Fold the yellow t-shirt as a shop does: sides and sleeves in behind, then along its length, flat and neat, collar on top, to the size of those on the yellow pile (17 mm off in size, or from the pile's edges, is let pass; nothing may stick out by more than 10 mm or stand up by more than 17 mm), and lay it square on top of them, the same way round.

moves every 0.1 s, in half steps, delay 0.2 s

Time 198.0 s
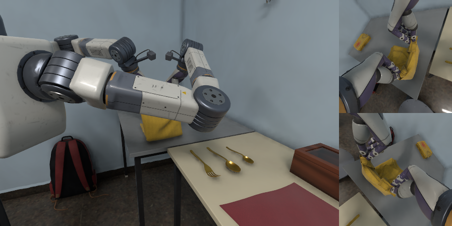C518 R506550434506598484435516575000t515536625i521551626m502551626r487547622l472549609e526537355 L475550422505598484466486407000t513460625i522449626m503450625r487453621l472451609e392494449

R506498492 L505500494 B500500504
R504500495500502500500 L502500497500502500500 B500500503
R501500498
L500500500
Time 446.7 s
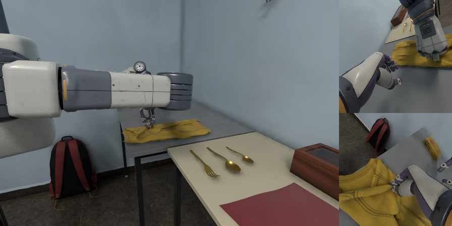C518 R473588450508599488445514582000t514542624i523550626m505553626r487547622l472549609e504526359 L485565489512599493415514551027t515474624i521432625m504432625r488432622l472430609e390552482

hold
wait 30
R502502497503496502500
R503502492508494506500
R504502491510492507500
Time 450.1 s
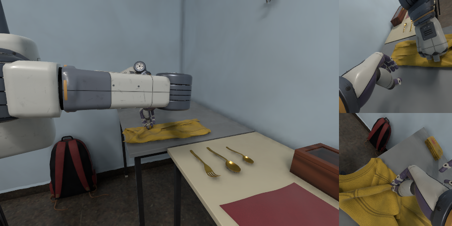C518 R473588450507599490444513582000t514542624i523550626m505553626r487547622l472549609e504527358 L485565489512599493415514551027t515474624i521432625m504432625r488432622l472430609e390552482

R503502490511492508500
R504502491511492508500
R504504491510492507500
hold
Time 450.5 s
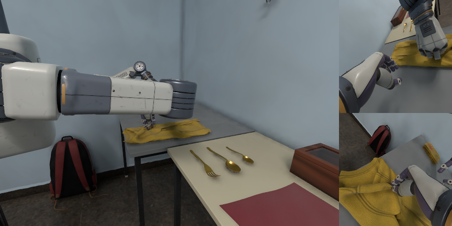C518 R474589448502600498439503579000t513542624i523550626m505553626r487547622l472549609e506531352 L485565489512599493415514551027t515474624i521432625m504432625r488432622l472430609e390552482

hold
hold
hold
Rt505527487i497486493m500492496r500502500l500501500
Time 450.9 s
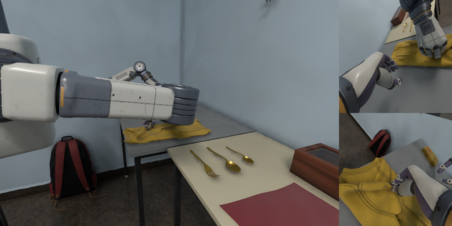C518 R474589448500600500437500578000t513542624i523550626m505553626r487547622l472549609e507533351 L485565489512599493415514551027t515474624i521432625m504432625r488432622l472430609e390552482

Rt503510495i498498498m500501498r499510501l499507501
Rt502491500i498511500m500510500r500514500l499517501
Rt501483501i495513500m500513500r500515500l500517500
Rt502480501i497517500m500514500r501509499
Rt500487501i498511500m500508500r500508500l501507499
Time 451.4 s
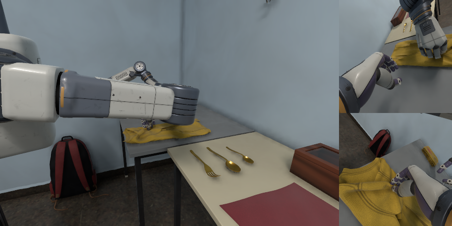C518 R474589448500600500437500578002t514541623i523556625m504558625r487557622l471560610e507533351 L485565489512599493415514551027t515474624i521432625m504432625r488432622l472430609e390552482

Rt500495500i500506500m500503500r500506500
Rt500499500m500499500r500504500
Rt500501500i501499500
Ri500499500
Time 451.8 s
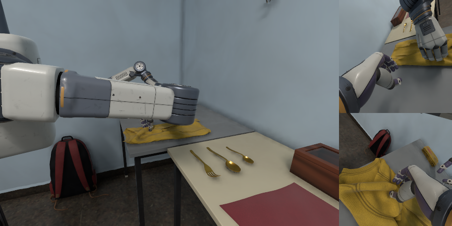C518 R474589448500600500437500578029t515525625i520569625m504569625r487567622l472570609e506533351 L485565489512599493415514551027t515474624i521432625m504432625r488432622l472430609e390552482

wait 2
R499500502502500501500
R495498504505498504500
R492498507508496506500e501504496
R490500507508496509500e500510497
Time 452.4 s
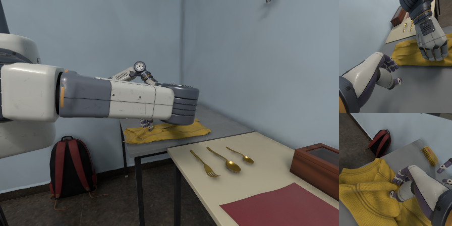C518 R474589448500600501437499578027t515526625i521568625m504568625r488568622l472570609e506533351 L485565489512599493415514551027t515474624i521432625m504432625r488432622l472430609e390552482

R491500508508496509500
R490500510510496507500
R488498509511496508500
R488498509510496510500
